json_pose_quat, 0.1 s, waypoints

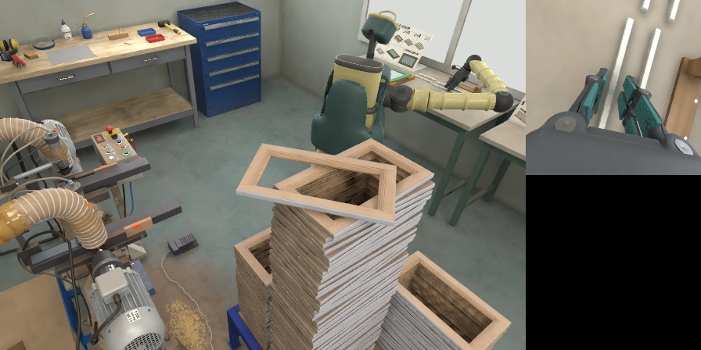R 686 -405 40, 16 39 -91, 92 -38 0, 28. Base. Camera -2038 -636 1153, 66 43 -62, 55 -84 0
{"arm": {"position": [0.686, -0.405, 0.040], "rotation": [0.121, -0.813, -0.542, -0.178], "gripper": 0.028}, "base": [0.000, 0.000, 0.000]}

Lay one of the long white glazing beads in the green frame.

{"arm": {"position": [0.686, -0.405, 0.028], "rotation": [0.122, -0.812, -0.541, -0.179]}, "base": [0.000, 0.000, -0.001]}
